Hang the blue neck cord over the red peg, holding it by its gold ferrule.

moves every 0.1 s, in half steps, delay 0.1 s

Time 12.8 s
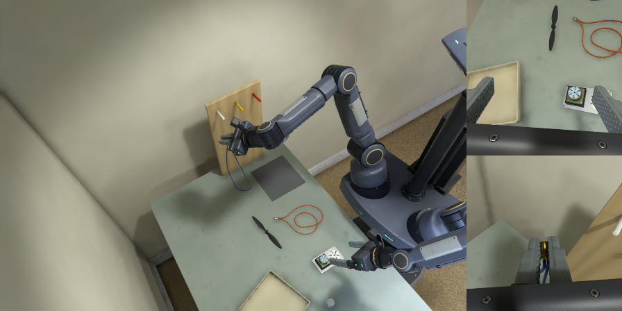C553 R465729447427551546538474589008e569695470 L561794360434565538571536561110e650696337

R546392541510522521500
R548394545510522521500
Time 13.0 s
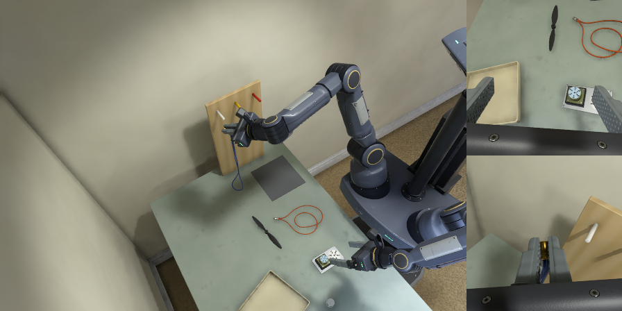C553 R468721449427546551544474586008e570695470 L561794359434565538571536561110e650696337

R550396547510524521500
R551400551510524521500
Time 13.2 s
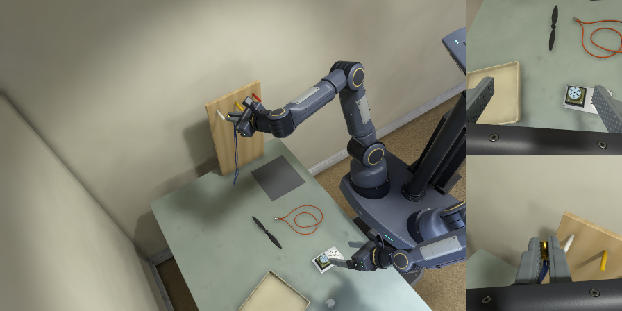C553 R473710454428538558553475581008e574694472 L561794359434565538571536561110e650696337

R553402553510524523500
R556404560512524525500
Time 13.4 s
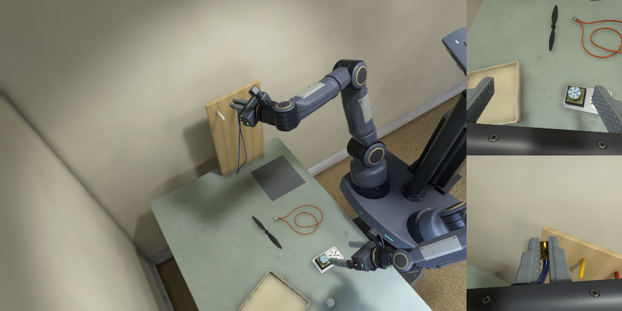C553 R478700459431531566561476575008e576693472 L561794359434565538571536561110e650696337

R558408562512526525500
R558414562510526523500
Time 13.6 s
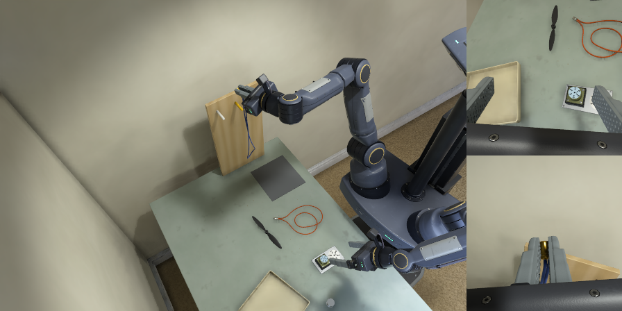C553 R483690465435522572569479569008e579693474 L561794359434565538571536561110e650696337

R558418562510524523500
R553428557508522523500
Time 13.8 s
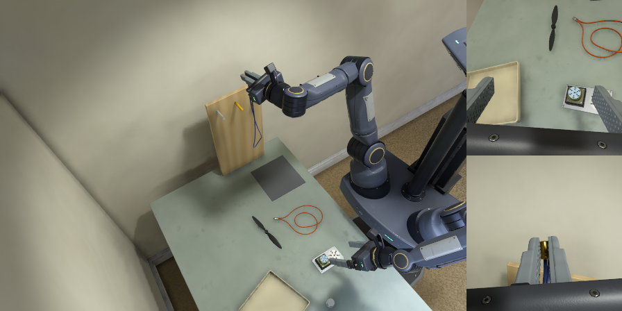C553 R491679473442513580579484560008e583692476 L561794359434565538571536561110e650696337

R551436555508520521500
R546446549506518519500
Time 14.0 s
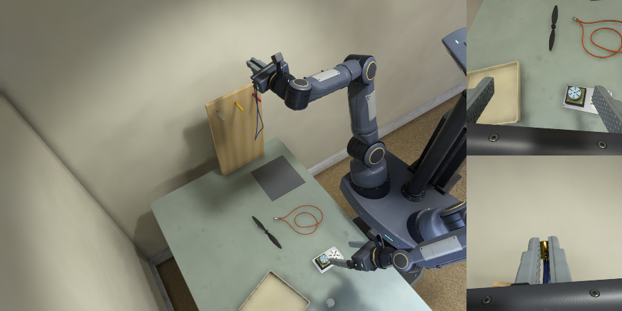C553 R495673477446507584583488555008e584692477 L561794359434565538571536561110e650696337

R540452544504516517500
R531462535505514513500
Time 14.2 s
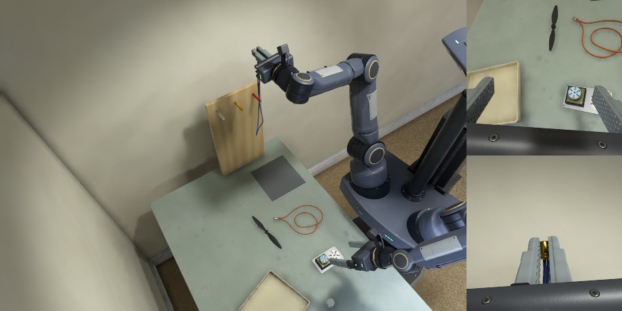C553 R500667483451502587587492549008e586692478 L561794359434565538571536561110e650696337

R526472527503510510500
R520478520503508508500
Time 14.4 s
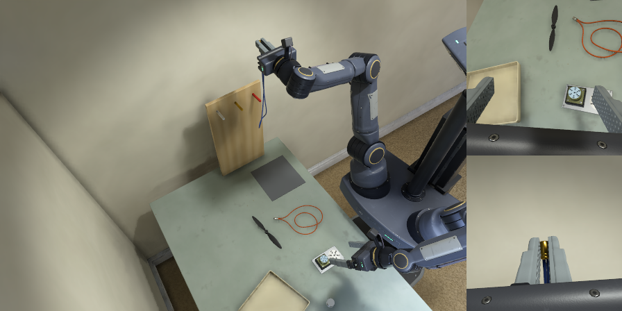C553 R503663487456498590590496544008e587692478 L561794359434565538571536561110e650696337

R517482516501506508500
R511490509502504504500
